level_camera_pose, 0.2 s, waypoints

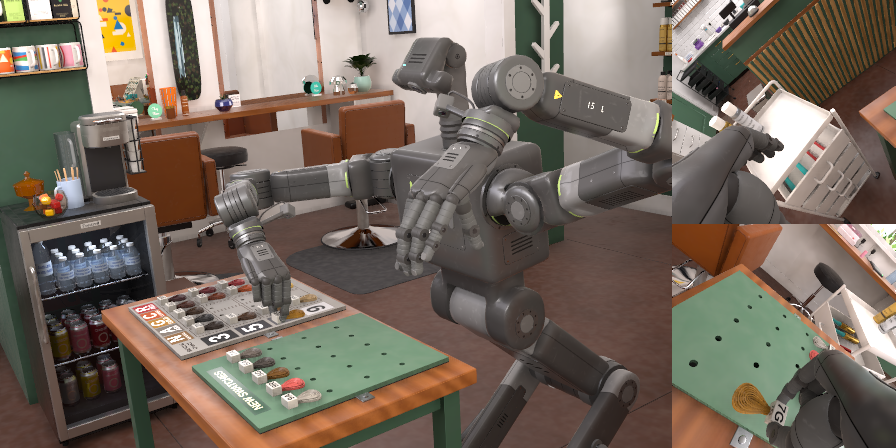R -152 511 1309, 0 100 0, 53 0 -85, 10, tips 15 29 124, 16 62 126, 7 45 63, -10 41 57, -22 42 51. L 110 282 889, 0 100 0, 85 0 53, 96, tips 15 12 123, 21 -106 124, 4 -106 125, -13 -107 122, -28 -104 102. Base. Camera 1430, -2 26 97, 100 8 0
R462628577500600500553500415010t500500500i500500500m500500500r500500500l500500500 L528571472500600500585500553096t500500500i500500500m500500500r500500500l500500500 B500500500

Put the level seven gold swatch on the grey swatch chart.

R454628594500600500553500415000t501518495i503482494r500501500 L527570472500600500585500553096
